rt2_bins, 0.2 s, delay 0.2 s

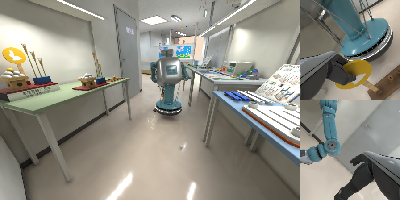R 538 -108 520, 18 35 -92, 42 82 39, 96, tips 15 -12 123, 21 105 124, 4 107 125. L 372 -13 325, -6 2 -100, 90 43 -4, 4, tips 15 -38 124, 22 -56 125, 5 -57 125. Base. Camera -1721 593 1036, 92 -14 -37, -15 -99 -1

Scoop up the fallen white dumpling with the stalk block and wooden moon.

0 128 128 128 128 128 128 0 128 128 128 128 128 128 128 128 128 128 128 127 128 128 128 255 128 128 128 128 128 128 128 128 128 128 128 128
